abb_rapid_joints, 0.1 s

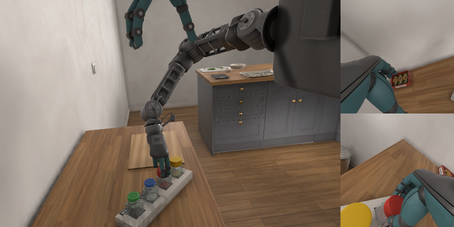R joints 32 79 -70 105 -68 38 105, 371 -333 101, -1 0 -100, 26 97 0, 39, tips 13 19 124, 24 73 125, 6 75 125, -10 43 56. L joints 111 14 -78 102 76 -100 85, 454 -59 573, 0 0 -100, -100 0 0, 96, tips 15 12 123, 21 -106 124, 4 -106 125, -13 -107 122. Torso joints 573. Base. Camera 639 349 591, -39 -85 -35, -90 43 -6
T_ROB_R: MoveAbsJ [32.0,79.1,-70.1,105.2,-68.0,37.8,104.9], vmax, fine, tool0;
T_ROB_R: g_MoveTo 39.3;
T_ROB_R: Set_thumb [13.3,19.5,124.2];
T_ROB_R: Set_index [24.3,72.9,125.4];
T_ROB_R: Set_middle [6.2,74.6,125.3];
T_ROB_R: Set_ring [-10.0,43.2,55.8];
T_ROB_L: MoveAbsJ [111.2,14.3,-78.4,102.4,76.5,-100.5,85.3], vmax, fine, tool0;
T_ROB_L: g_MoveTo 96.0;
T_ROB_L: Set_thumb [15.1,12.0,123.1];
T_ROB_L: Set_index [21.1,-105.7,124.2];
T_ROB_L: Set_middle [4.0,-106.3,125.3];
T_ROB_L: Set_ring [-12.5,-106.8,121.6];
Set_torso [572.6];
Set_base [0.0,0.0,0.0];

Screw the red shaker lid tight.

T_ROB_R: MoveAbsJ [32.0,79.2,-70.2,105.4,-68.3,37.5,105.5], vmax, fine, tool0;
T_ROB_R: g_MoveTo 42.8;
T_ROB_R: Set_thumb [13.3,16.5,124.2];
T_ROB_R: Set_index [24.3,75.9,125.4];
T_ROB_R: Set_middle [6.2,77.6,125.2];
T_ROB_R: Set_ring [-9.9,42.6,55.7];
Set_base [0.0,0.1,0.0];
